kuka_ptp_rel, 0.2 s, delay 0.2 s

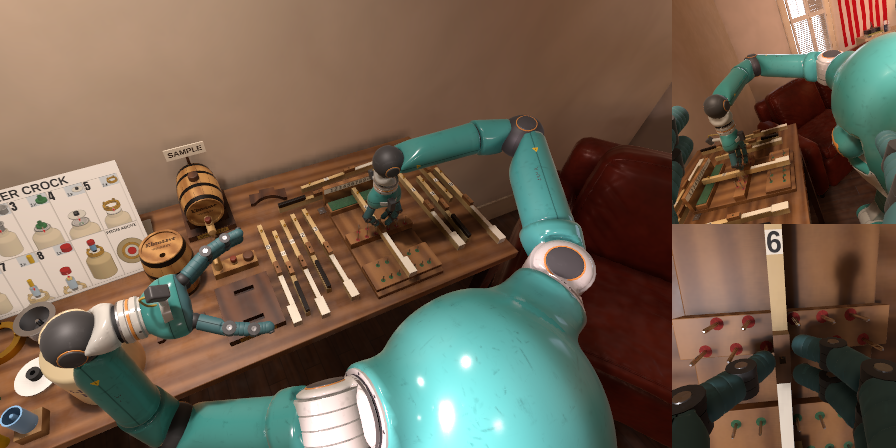R joints 121 63 -87 111 -86 84 -11, 495 -143 91, 10 -9 -99, -10 -99 8, 11, tips 0 -15 145, 12 14 147, -12 14 147. L joints 53 53 52 118 -33 95 -119, 279 273 393, -8 -99 -7, -93 10 -35, 126, tips 0 75 145, 12 -74 147, -12 -74 147. Torso joints 386. Base. Camera -67 315 893, 57 -32 -75, -49 -87 0

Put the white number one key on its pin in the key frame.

R: PTP_REL {A1 0.35, A2 0.33, A3 0.27, A4 -0.05, A5 0.46, A6 0.41, A7 -0.34}
R: GRIP(17.5)
R: SET_thumb({thumb_x 0.0, thumb_y -1.2, thumb_z -0.1})
